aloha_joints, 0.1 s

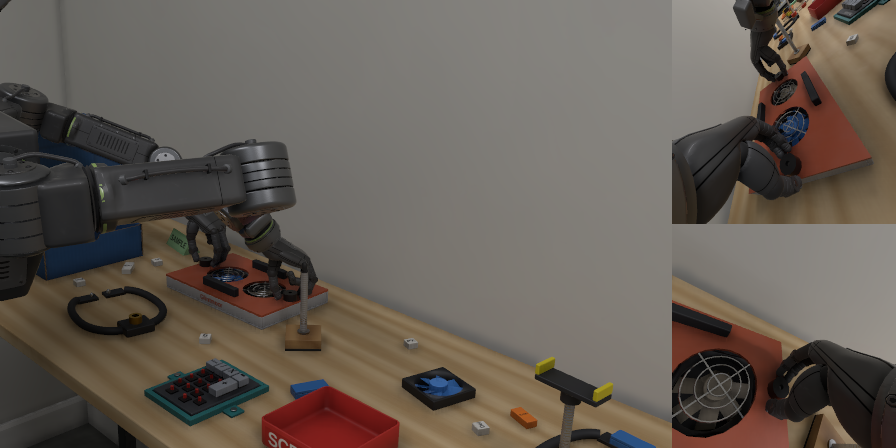R joints 93 13 -115 85 56 -71 105, 588 -27 41, 0 1 -100, 94 -33 0, 30, tips 13 18 105, 20 61 105, 5 60 105, -9 34 55, -18 33 50. L joints 90 53 -110 91 111 -38 -36, 547 206 41, 0 2 -100, -48 88 2, 31, tips 12 -18 104, 20 -61 105, 5 -61 105, -8 -34 56, -18 -33 50. Torso joints 673. Base. Camera -202 -1167 629, 59 75 -31, 79 -61 3
[1.572, 0.925, -1.926, 1.591, 1.933, -0.659, -0.630, 0.38, 0.012, -0.018, 0.104, 0.020, -0.061, 0.105, 0.005, -0.061, 0.105, -0.008, -0.034, 0.056, -0.018, -0.033, 0.050, 1.619, 0.223, -2.005, 1.489, 0.971, -1.239, 1.838, 0.37, 0.013, 0.018, 0.105, 0.020, 0.061, 0.105, 0.005, 0.060, 0.105, -0.009, 0.034, 0.055, -0.018, 0.033, 0.050, 0.673, 0.000, 0.000, 0.000]

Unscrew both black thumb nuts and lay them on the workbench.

[1.439, 0.812, -1.716, 1.315, 2.185, -1.075, -1.320, 0.38, 0.012, -0.017, 0.104, 0.020, -0.061, 0.105, 0.006, -0.061, 0.105, -0.008, -0.033, 0.055, -0.018, -0.033, 0.049, 1.648, 0.068, -2.061, 1.311, 1.180, -1.416, 2.107, 0.38, 0.013, 0.018, 0.105, 0.020, 0.061, 0.105, 0.005, 0.060, 0.105, -0.009, 0.034, 0.055, -0.018, 0.033, 0.050, 0.669, 0.000, 0.000, 0.000]
